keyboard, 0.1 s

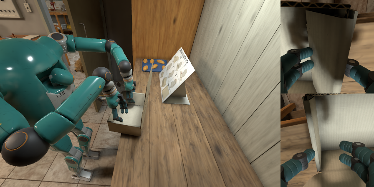R -81 482 425, 28 96 -1, 18 -4 98, 39, tips 0 -28 145, 12 28 147, -12 27 146. L -38 561 648, 19 98 -3, 20 -1 98, 36, tips 0 23 145, 12 -30 146, -12 -29 146. Base. Camera 599, 1 62 78, 100 -2 0

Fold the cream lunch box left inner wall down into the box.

R> d12 r2 w26 i2 q1 j2 L> f1 w1 k1 l1 x6 thumb 0 -1 0 index 0 3 0 middle 0 2 0
